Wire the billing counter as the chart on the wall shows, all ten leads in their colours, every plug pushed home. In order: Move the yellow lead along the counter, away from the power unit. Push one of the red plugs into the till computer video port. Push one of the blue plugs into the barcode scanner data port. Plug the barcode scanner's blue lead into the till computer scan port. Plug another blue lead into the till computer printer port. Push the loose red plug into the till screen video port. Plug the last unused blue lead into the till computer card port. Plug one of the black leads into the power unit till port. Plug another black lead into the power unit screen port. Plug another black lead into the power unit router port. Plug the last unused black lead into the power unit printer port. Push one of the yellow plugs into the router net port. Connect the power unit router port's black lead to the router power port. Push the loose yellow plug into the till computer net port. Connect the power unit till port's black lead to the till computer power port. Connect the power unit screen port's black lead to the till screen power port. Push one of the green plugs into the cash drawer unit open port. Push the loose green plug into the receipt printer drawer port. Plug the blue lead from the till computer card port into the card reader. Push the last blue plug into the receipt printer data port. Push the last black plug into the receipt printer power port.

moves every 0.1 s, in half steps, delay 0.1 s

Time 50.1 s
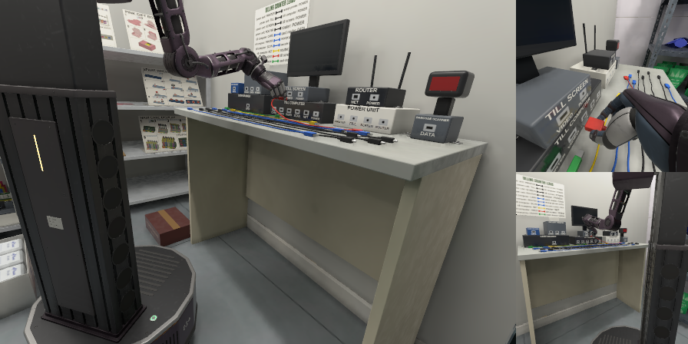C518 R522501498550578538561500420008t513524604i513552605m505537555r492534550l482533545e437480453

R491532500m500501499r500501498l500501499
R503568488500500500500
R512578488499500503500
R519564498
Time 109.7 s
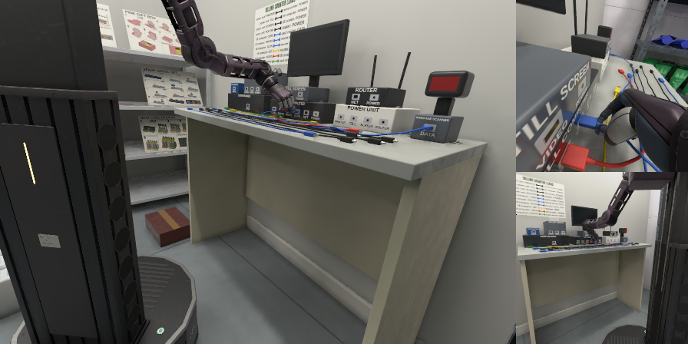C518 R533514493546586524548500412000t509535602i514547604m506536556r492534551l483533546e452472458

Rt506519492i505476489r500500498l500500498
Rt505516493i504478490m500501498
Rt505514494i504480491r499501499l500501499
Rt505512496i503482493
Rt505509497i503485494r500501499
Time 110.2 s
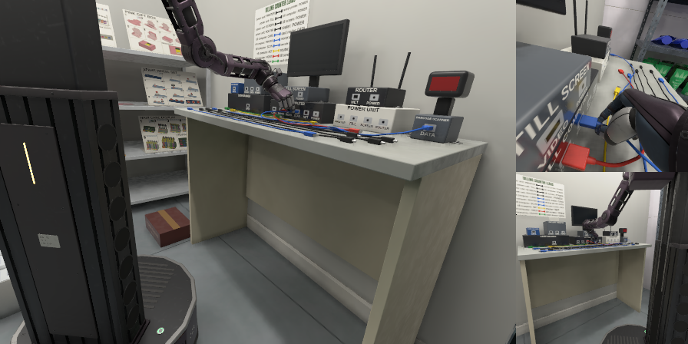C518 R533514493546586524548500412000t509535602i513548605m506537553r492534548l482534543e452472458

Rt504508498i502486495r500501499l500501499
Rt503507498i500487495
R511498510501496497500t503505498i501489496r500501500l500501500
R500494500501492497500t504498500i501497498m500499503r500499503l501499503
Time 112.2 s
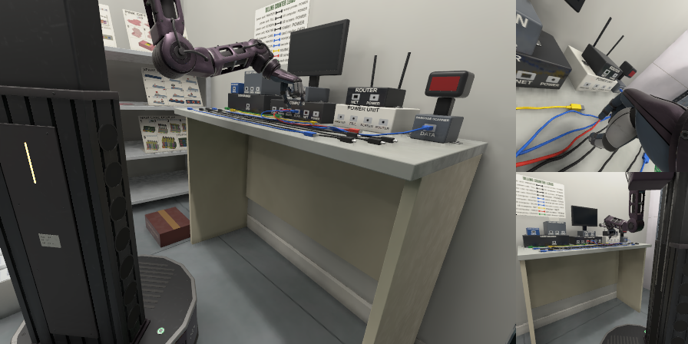C518 R530507449526597495594474476015t512520604i513559605m505536562r492534556l482533549e446481411

R497498433469472505500
R498500435470470503500e517472408
R500500434470470503500e520464407
R500500434471470505500
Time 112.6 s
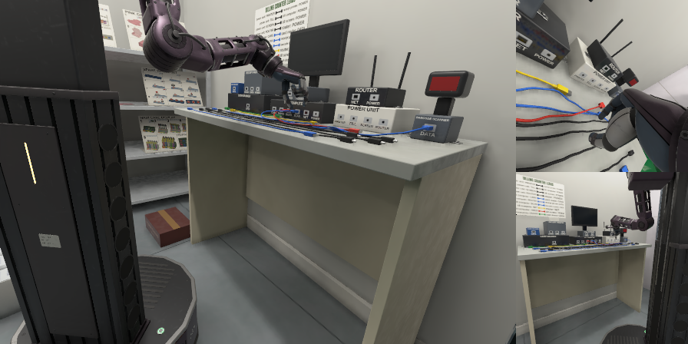C518 R530507435526595481597474501015t512520604i513559605m505536562r492534556l482533549e449477394

R499498432471472505500
R497500433469472505500
R496500435469470505500
R498500435469470505500
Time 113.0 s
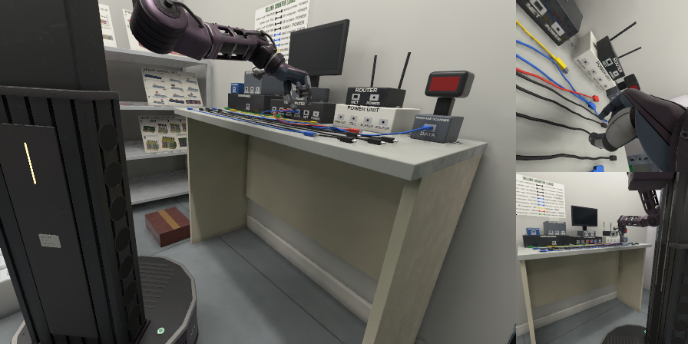C518 R530507423527591469595479522015t512520604i513559605m505536562r492534556l482533549e450471383

R498504435471472505500
R498512435471472505500
R496522440471470505500
R498530444469470504500
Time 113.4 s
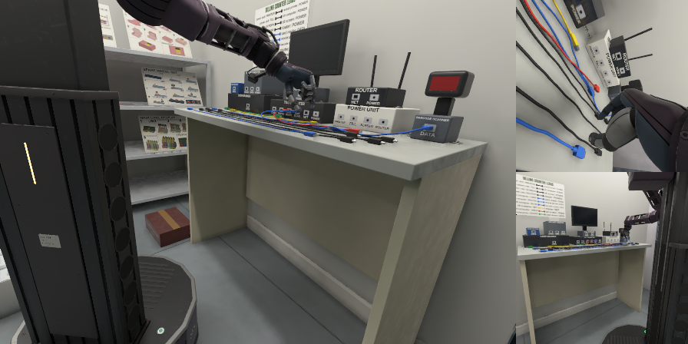C518 R530508410532584457589488544015t512520604i513559605m505536562r492534556l482533549e450461371

R497532451473474504500
R497526461479480503500
R498516477487488501500
R498508490494494501500
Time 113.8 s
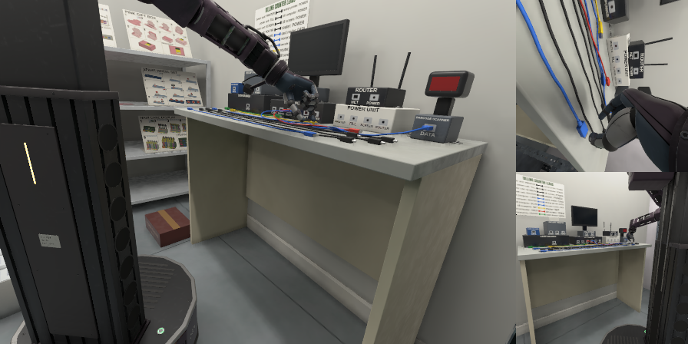C518 R530513400538577449581499559015t512520604i513559605m505536562r492534556l482533549e451455364

hold
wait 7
R500498504
hold
hold
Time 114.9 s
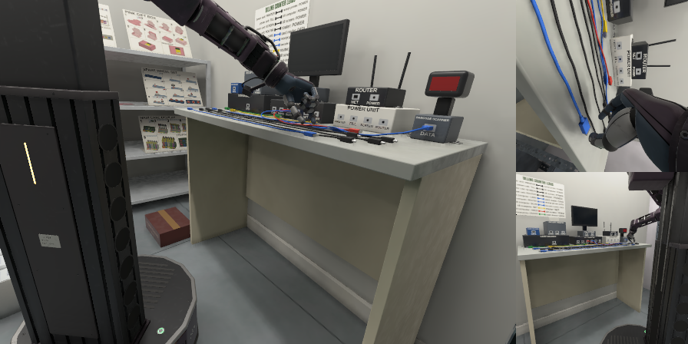C518 R530514399539577449580500560015t512520604i513559605m505536562r492534556l482533549e451454364

hold
R498508501
R498516501498502501500t501509498i501491498r500500499
R500526500498504501500t501502500i500497500r500499500
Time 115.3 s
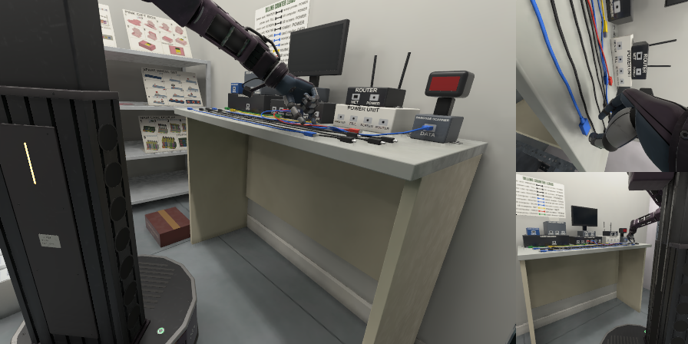C518 R530516399538577448580500560013t512522604i513557605m505536562r492534556l482533549e451455365

R503530501t501512497i501488497m500500499r500500499
R502526499t500497501i499503501m500500501r500500501
R500516500t501509498i501492498m500500499r500500499l501500499
R497508499t500494502i499506502m500500501r500500501l501500501
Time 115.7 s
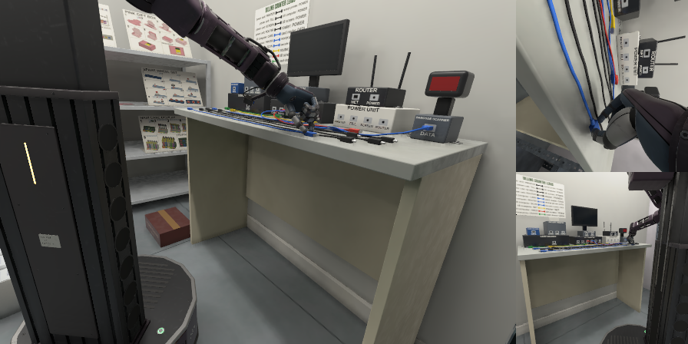C518 R531520399537576447581501559006t512526603i513553604m505536562r492534555l482533549e451458367

R500504500i499505501
Rt501494501i499506501
Rt500497500
Rt501499500r500500499
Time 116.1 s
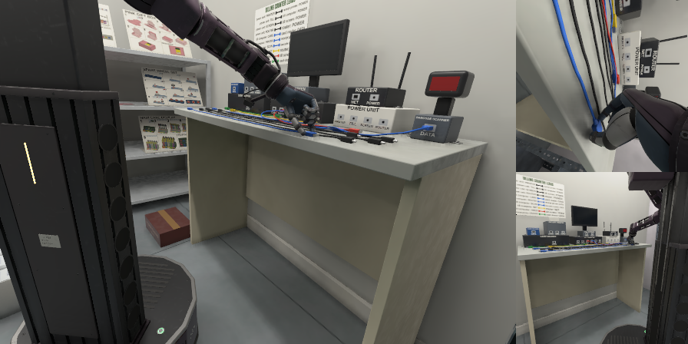C518 R531521399537576448581501559013t512521604i512557605m505536562r492534556l483533550e451458367

hold
Rt500501500
hold
Ri500500501
Rt500505500i500495500
Ri500494500
Ri501492499
Rt500504500i501493500
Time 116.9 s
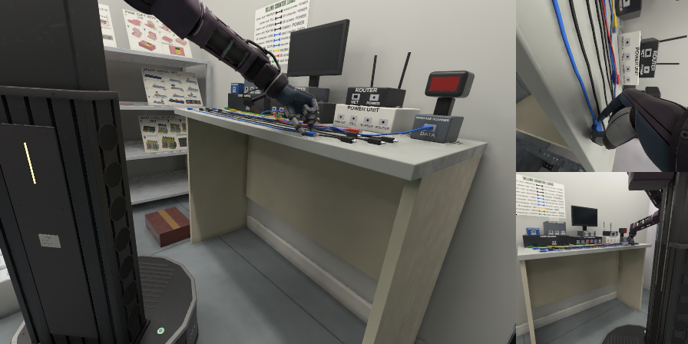C518 R531521399537576448581501559008t512525604i512555606m505536562r492534555l483533550e451458367

Rt500502500
Rt501506498i502492497m500500499l500500499
Rt501513495i502486494m500500498r500500498l500500498
Rt502518493i503481492m500500497
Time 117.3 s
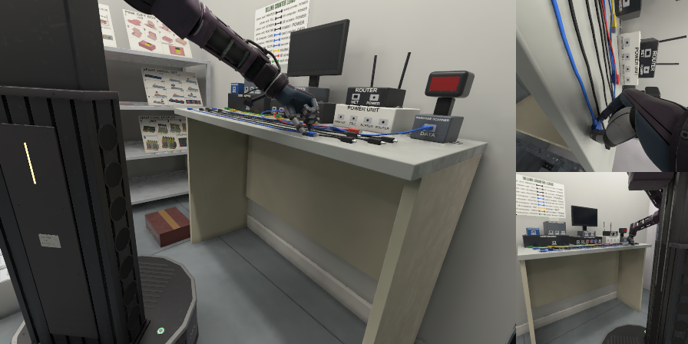C518 R531521399538576448581500559005t513526605i513552606m505536562r492534555l482533550e451458367

R498494501t501515495i502485495r500500497l500500498
R499484503t501513496i502488496m500500497l500500498
R502464514499494498500t501507498i502493497r500500498
R508446536501484497500i501493497m500500497r500500498l500500498
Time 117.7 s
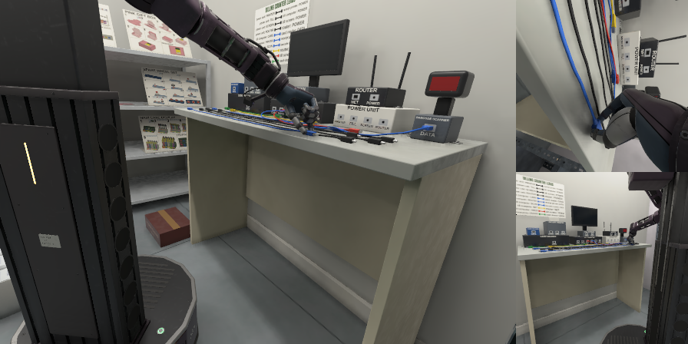C518 R531520399537577448581501559005t512526604i513551606m505536559r492534552l482533548e451457367

R512432558502472499500r500500498e529470486
R516426576500464500500i501492498m500500497r500500498l500500498e528480494
R516426587499460498500e531486501
R515432588501458497500e531492505
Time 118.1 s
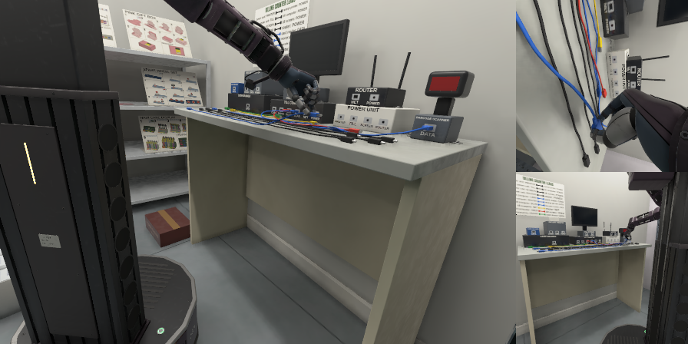C518 R534506411547576456568500573005t513526604i513551605m505536556r492533550l482533545e457452365

R501446592501458497500m500501498r500501498l500501499e523502511
R480468600501458497500t501509498i501491497l500501499e521506517
R465486605499458498500t501511497i501489496e528504518
R455498607500456500500t501508498i501492498r499501499l500501499e535500519
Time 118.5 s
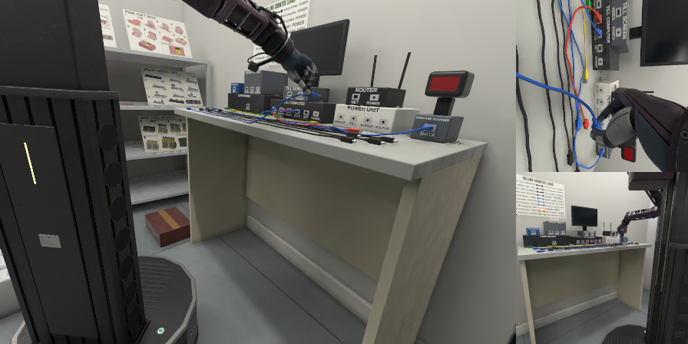C518 R534497427558576469548499588006t513526604i513551605m505537554r492534548l482534544e460452366

R455500607500458500500
R455500607500458500500t501510497i501491497
R454500610500458500500t502512497i502489496r500501499
R453500608498458501500t501513496i502487495m500500499
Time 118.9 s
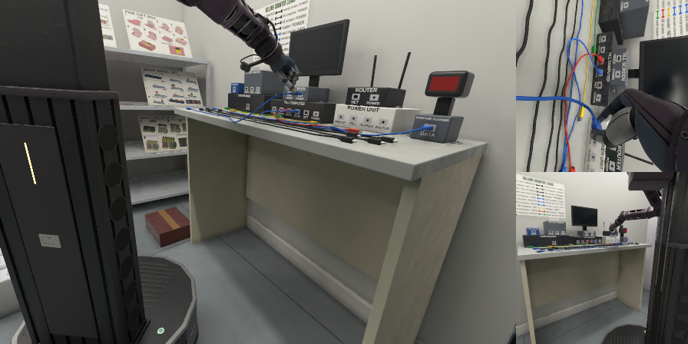C518 R525497451565575489518499598006t513526604i513551605m505537553r491535548l482535543e470453373

R455500607498458501500t502515495i503486495
R457500606500458500500t502517494i503484494
R457500606500458500500t502518494i503483494
R455500607500456500500t502517494
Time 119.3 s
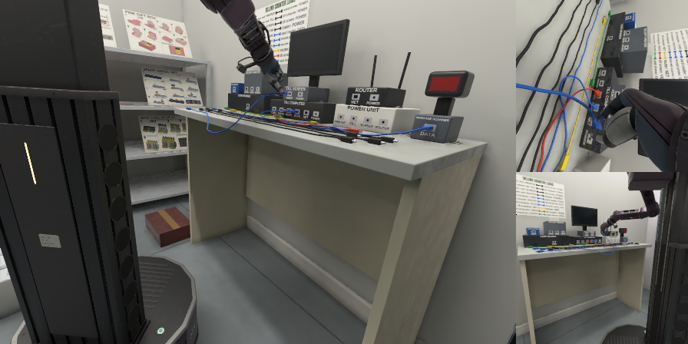C518 R516497472566575507490500599005t513527604i515551605m505537553r491536547l482535543e481452383

R461506606499456503500i501483493
R469516603499456503500
R485536595499458503500
R501558588499458503500
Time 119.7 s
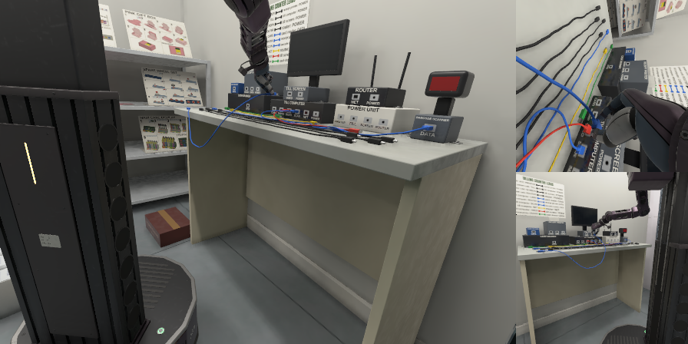C518 R510499491562575523465501594005t512527604i514551605m505537552r492536547l482535543e491449395

R519566575499464503500
R531558561499474503500
R534542544499484503500
R528524527t504517494
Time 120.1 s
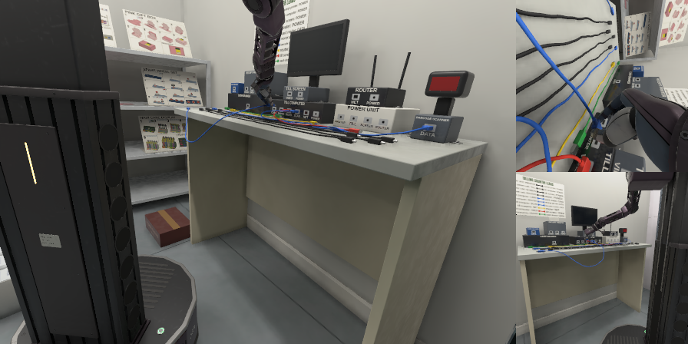C518 R512511506554576536443501582005t512527604i514551605m505537552r492536547l482535543e499443415

R519510513
R506504504t503515495i502486495
Rt502509497i501491497l500500499
R497500499t501508498i501493498
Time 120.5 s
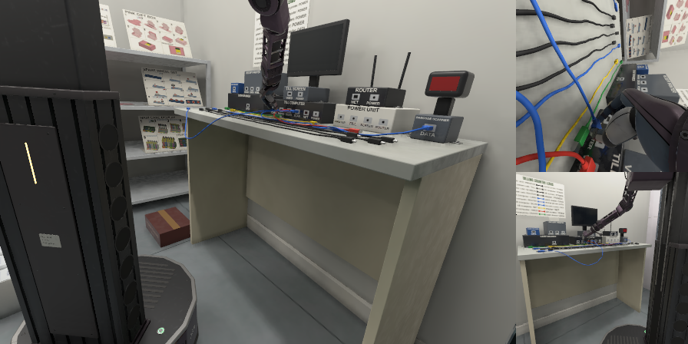C518 R516514510552577537441501581005t514527604i514551605m505537552r492536547l482535543e502440423

hold
Rt500508498i501493498m500500501l501500501
Rr500500501
hold
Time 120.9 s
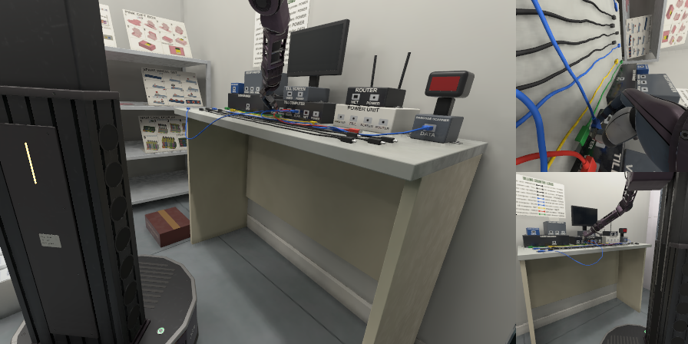C518 R516514510552577537441501581006t514526604i514551606m505537553r492536547l481535542e502440423

hold
hold
hold
R496498497
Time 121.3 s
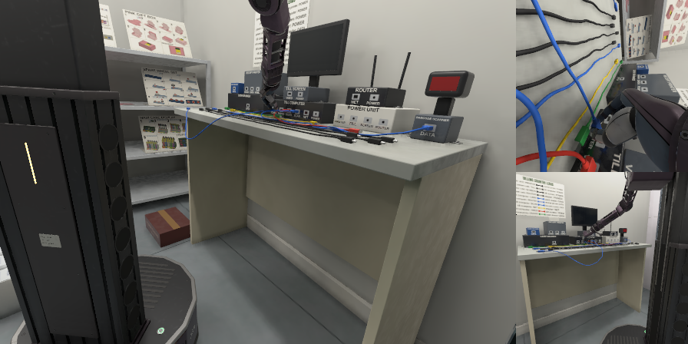C518 R516514510552577537441501581006t514526604i513552606m505537553r492536548l482535543e502440423

hold
hold
hold
hold
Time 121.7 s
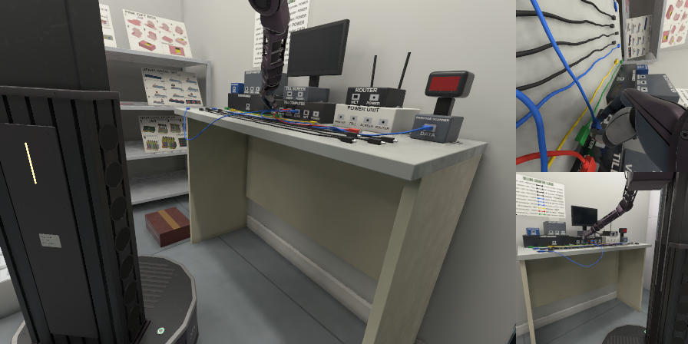C518 R516514510552577537441501581006t514526604i513552606m505537553r492536548l482535543e502440423

hold
hold
R498496505502496499500
R502494508
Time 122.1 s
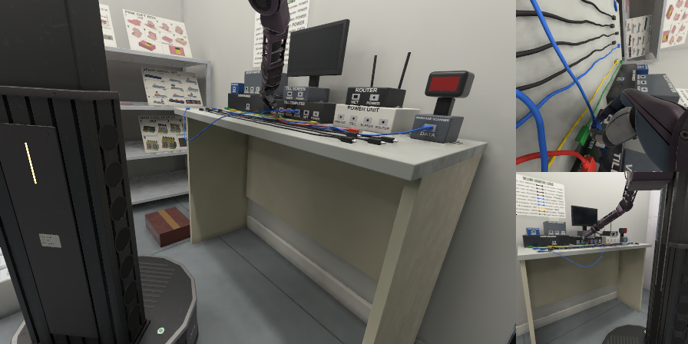C518 R516514510552577537441501580006t514526604i513552606m505537553r492536548l482535543e502439423

R506494508
R508498507500498500500
R508498507
R508498507
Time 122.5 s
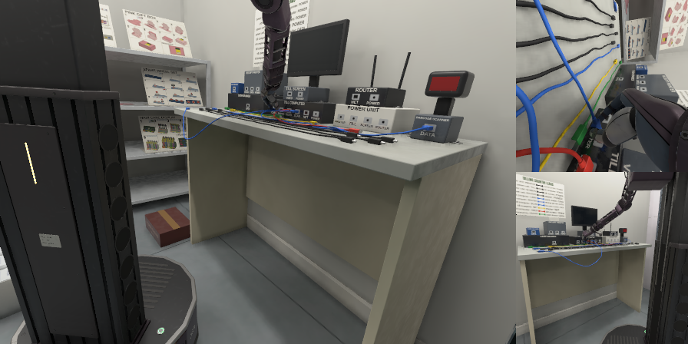C518 R518514512551577539439500579006t514526604i513552606m505537553r492536548l482535543e502437426

R507498506
R507498506t499509497i501491497
Rt498511497i501490497r500500499
Rt498513496i501488496l500500499
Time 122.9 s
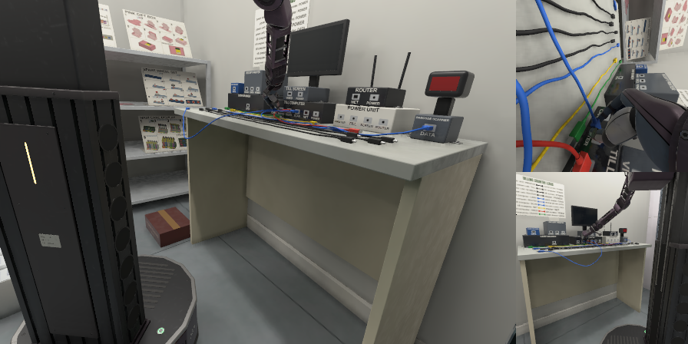C518 R519513513551577539438500579005t515526604i514551605m505537553r492536548l482535543e503435429

Rt499515495i502487495
Rt499516494i502485494m500500499
Rt499518494i503484494
hold
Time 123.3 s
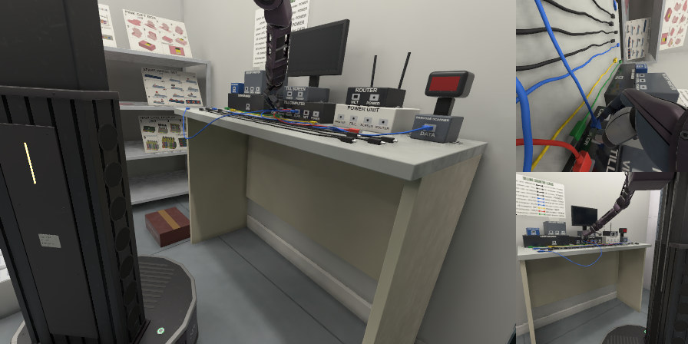C518 R519514513551577539438500579005t515526604i513550605m505537553r492536547l482535543e503435429

hold
R506498504t499522491i502480491
R509498505t499523491i502479491
R510500507t500523490
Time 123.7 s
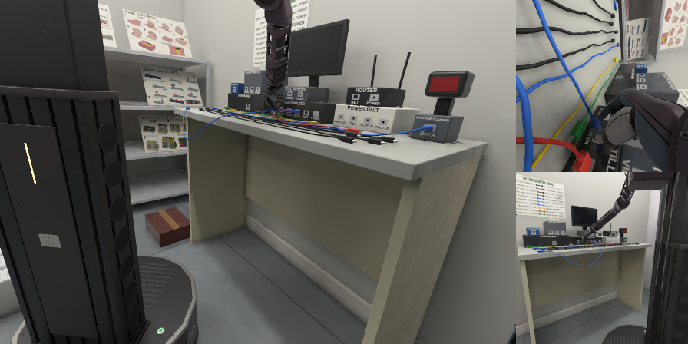C518 R520513512551577539439500579005t514527604i518550605m505537552r492536547l482535543e503434430

R511500508
R512498512
R515498513
R515500513t502523491i501479490r500501500
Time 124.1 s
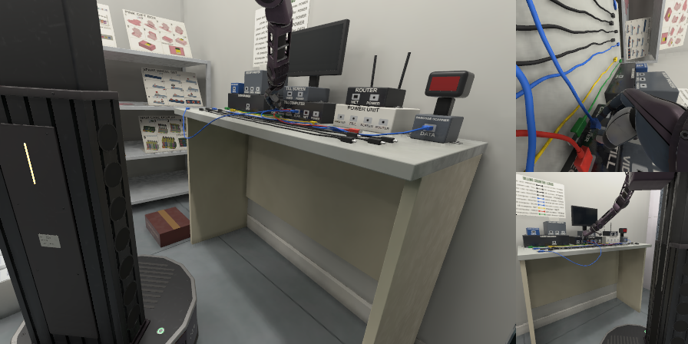C518 R520513512550577539438500579005t513526604i516550605m505537552r492536547l482535543e504434431

hold
hold
hold
R503500505
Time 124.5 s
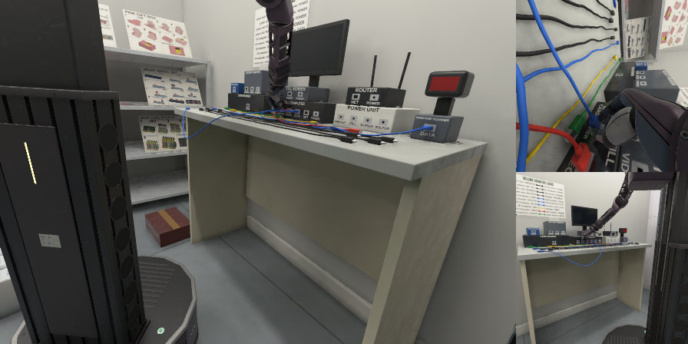C518 R522513514551577539438500579003t514527604i515548605m505537552r492536547l482535543e504433432

hold
hold
R502502508
R500502509
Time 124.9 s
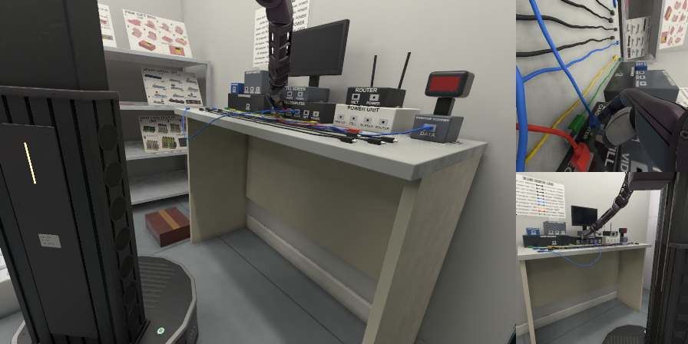C518 R522513514551577539438500579004t514527604i515549605m505537552r492536547l482535543e504433432

R501500511
R501500511
R503500512t499523491
hold
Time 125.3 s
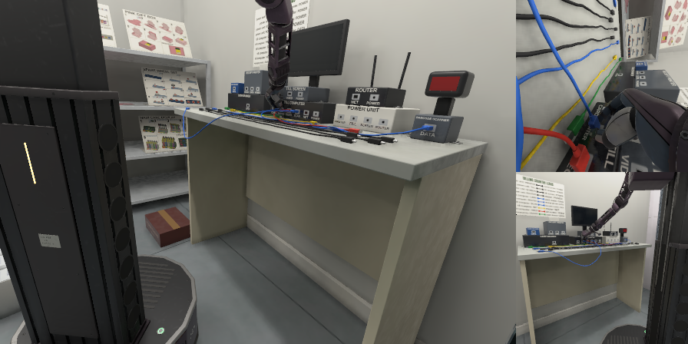C518 R522513514551577539439501579005t515526604i515549605m505537552r492536547l482535543e503433433

hold
R504502509
hold
hold
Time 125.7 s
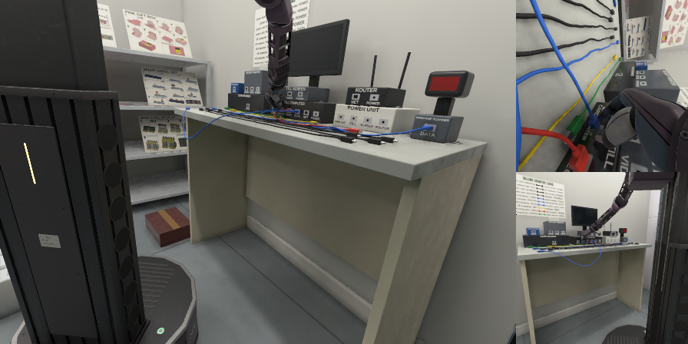C518 R522513514551577539439501579005t515526604i515549605m505537552r492536547l482535543e503433433

hold
Rt499512497i501489496
Rt500501500i500499500
Rt500498500i500502500
Rt500497499i500505500
Rt499496500i499507500m500499502r500500501l500499501
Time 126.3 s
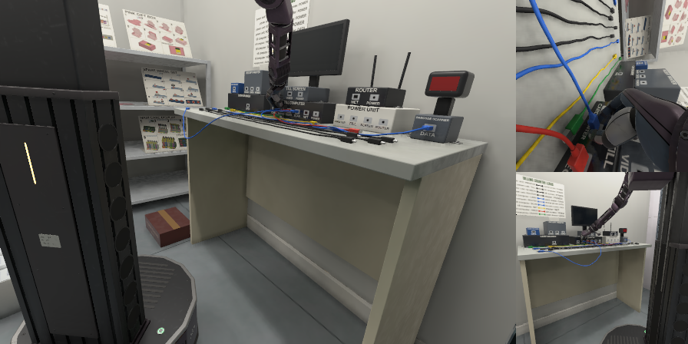C518 R523513515551577539439500579008t515523605i515551605m505537552r492536547l482535543e503433434

Rt498496500m500500505r500498505l501497503
Ri498504500m500500505r500499503l500499504
Rt498499500m500500505r500498505l500499503
R488502493i499501500m500500505r500500503l500501503
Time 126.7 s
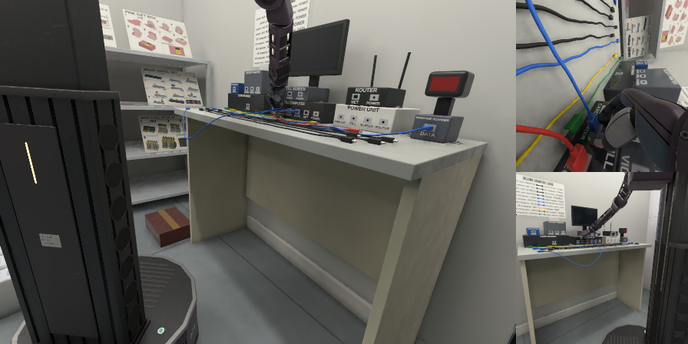C518 R522513516551577539439500579015t514519604i513557605m505537557r492535550l482533546e503433434

R474504483500502500500t499501500
R468504473m500499503r500500502l500500502
R469504472m500500502
R477502480502502499500l500500501
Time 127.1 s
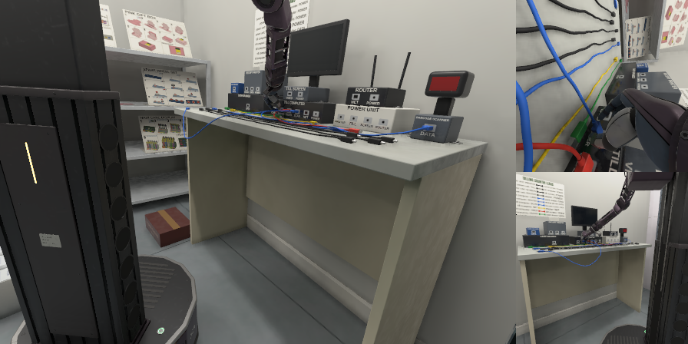C518 R518515511551577539439500579014t513520604i513558605m505536562r492534554l482533549e502438426

Rr500500501l500500501
hold
Rr500499501l501499501
R497498499
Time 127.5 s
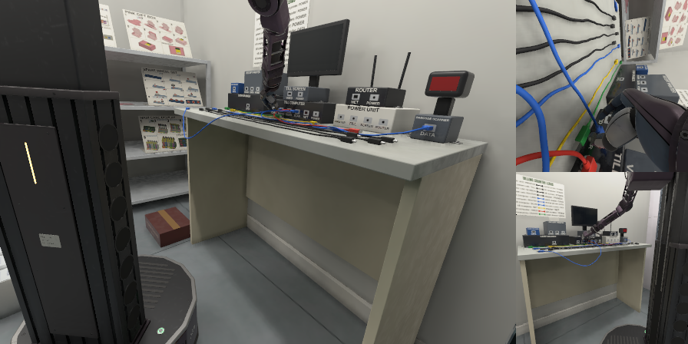C518 R517515510552576539440500580015t513520604i513558605m505537562r492534555l482533549e501440423

hold
hold
Rt500506500i500495500
R500496500i500494500
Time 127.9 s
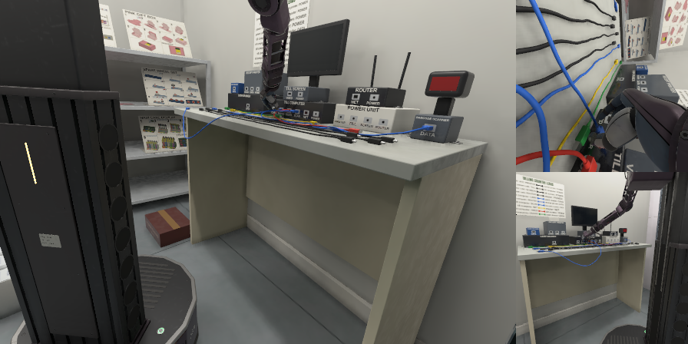C518 R517515510552576539440500580014t513520604i513558605m505537562r492533555l482533550e501440423

R503496501t501518495i502484495m500500498r500501498l500500499
R504496503t500504500i500495500m499500500r499500500l500501500
R502498504t500502501i500498501l500500501
R503498505t500503499i500497499l500500501
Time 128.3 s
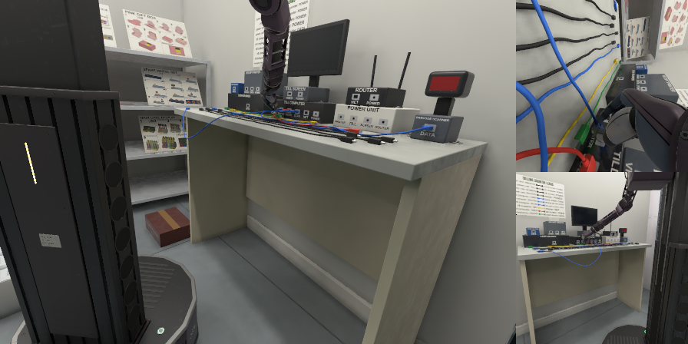C518 R517514511551576539440500580000t514530603i514548604m505537562r492534555l482533550e502439424

R506498508t502521490i504482490m500500498r500500498l500500498
R511498508t504533479i507470479
R513496509t505535478i508467478m501500497l501500498
R516498510t504535477i508466476m501500497r500500498l501500498
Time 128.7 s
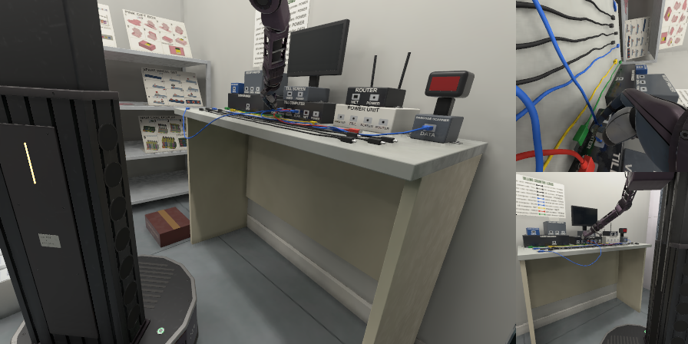C518 R517514511551577539440500580000t515532603i514548604m505537560r491534553l482533548e502438425

R518498511t504536477r500500498
R518498509t503534478i508465476m500500497r500500498l500500498
R517496508t502532481i507467479r500500498l500500498
Rt501529483i506468481m500500497r500500498
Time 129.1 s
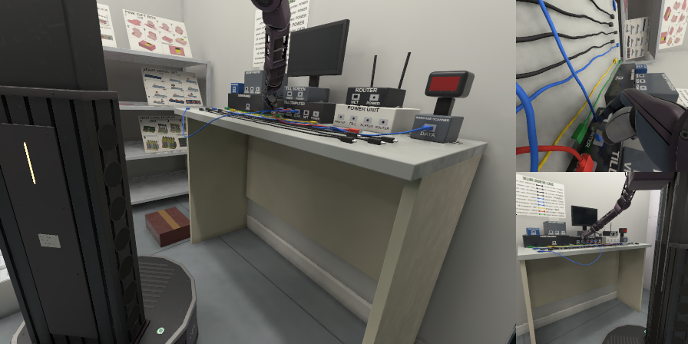C518 R518514512551577539439500580000t517534603i514549604m506537557r492533551l482533546e503436428

Rt501527485i506470483r500500498l500501498
Rt500525487i505472485m500500498r500501498
Rt500523489i504474487m500500498r500501498l500501498
Rt499521490i503477489
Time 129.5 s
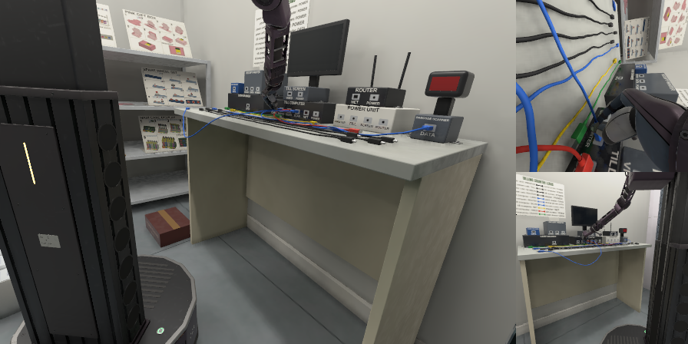C518 R518514512551577539439500579000t516533603i514548605m506537554r492534549l482534544e503436428

Rt499519492i503479491m500501498r500501499l500501499
Rt498517493i502482492r500501499
Rt498515495i501485494
Rt498513495i501486494
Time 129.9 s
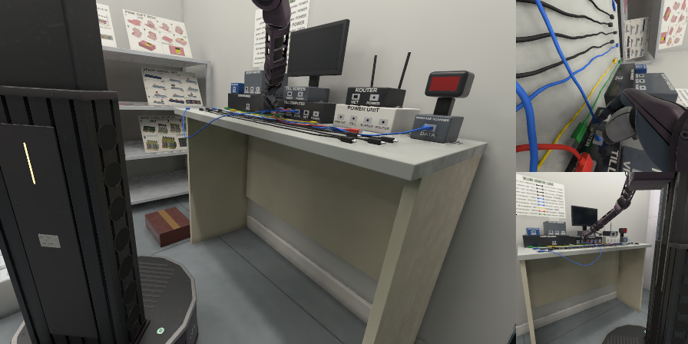C518 R518514512551577539439500580000t516532604i515547605m506538552r492535548l482535543e503436428

R509500505501496497500t497507497i500492497m500499502r500500501l500500501
R502498499501492497500t497495500i499504500m500499506r500499503l501498503
R489488492t497487500i499512500m500500506r500499506l501498506
R476474482500500500500t497485501i499514501m500500507
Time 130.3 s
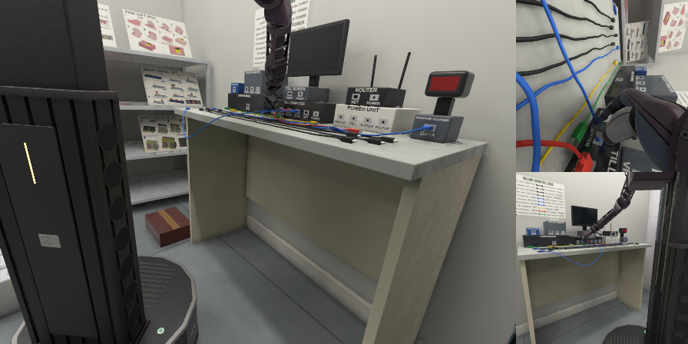C518 R518513511550576541437500577000t515531604i514548605m506537556r492534549l482534545e503435428

R474470468500508500500t498487501i499513501
R483472459500516500500t499495500i499505500m500499503r500500502
R496478453499522498500t500499500i500501500m499500502r500500502l500500501
R510482442501526497500i500499500l500500501
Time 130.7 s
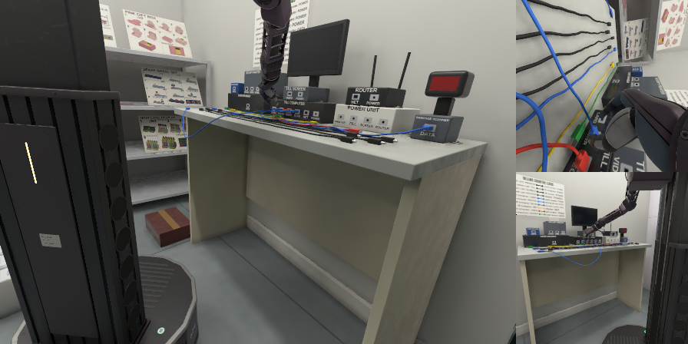C518 R515508504553577536443500582019t512517604i512562605m506536562r492534554l482533549e501440413

R528490423501532497500
R543494407500538500500
R555498406500540500500
R562500407500542500500e450530435
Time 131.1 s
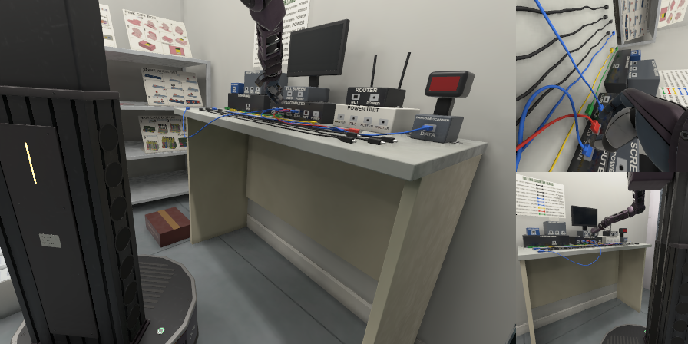C518 R523506487560577523464500593019t512518604i513561606m505537562r492534555l482533550e494445396

R564500410501540497500e450532446
R564500410499540498500
R563500413500540500500
R565500412500540500500
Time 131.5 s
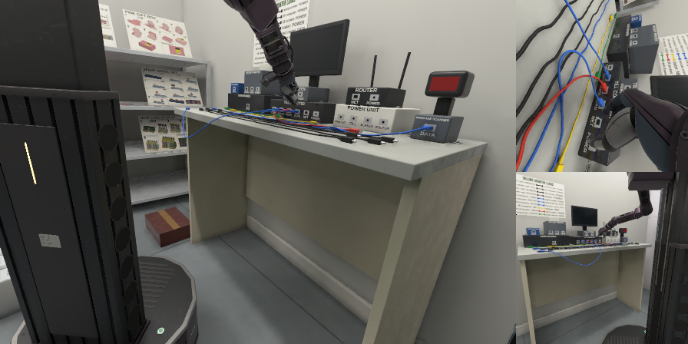C518 R535506471564577508487500599019t512518604i513561606m505537562r492534555l482533550e487449388

R565500412499540498500
R565500412499540498500
R563500413499540498500
R563502413500540500500
